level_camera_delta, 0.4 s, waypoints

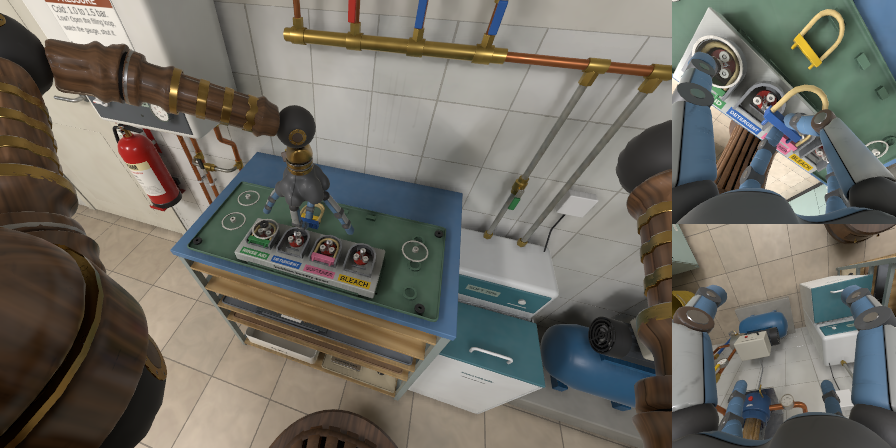R 820 449 153, 0 100 0, -25 0 97, 195, tips 0 -110 179, 109 0 179, 0 109 179, -109 0 179. L -82 578 525, 0 100 1, 31 -1 95, 8, tips 0 14 178, 122 0 175, 0 -14 178, -125 0 173. Base. Camera 709, 0 75 66, 100 0 0

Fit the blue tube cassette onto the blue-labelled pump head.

R500500500500500500500m500500500 L453525456499500500492t500481488i499500500m500527481r502500502 B500500500
